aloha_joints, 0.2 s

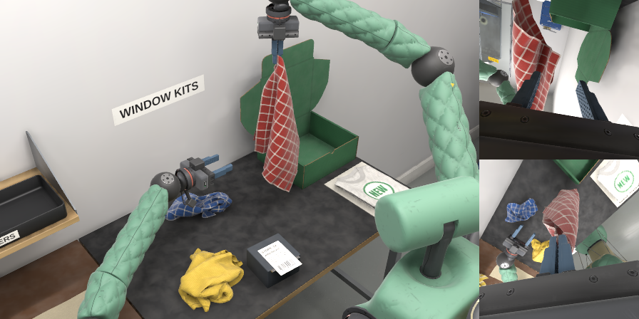R joints -52 146 90 80 119 -115 -92, 750 -180 546, 0 0 -100, -58 -82 0, 2. L joints 83 46 -79 103 158 -34 -71, 787 4 237, 2 -100 -8, 100 2 0, 57. Torso joints 490. Base. Camera -289 776 1223, 63 -50 -59, -62 -78 -2
[1.455, 0.802, -1.379, 1.806, 2.757, -0.587, -1.233, 0.52, -0.909, 2.549, 1.578, 1.392, 2.072, -2.009, -1.608, 0.02, 0.490, 0.000, 0.000, 0.000]

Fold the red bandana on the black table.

[1.473, 0.793, -1.390, 1.821, 2.694, -0.585, -1.164, 0.48, -0.922, 2.549, 1.596, 1.393, 2.062, -2.018, -1.724, 0.00, 0.491, 0.000, 0.000, 0.000]
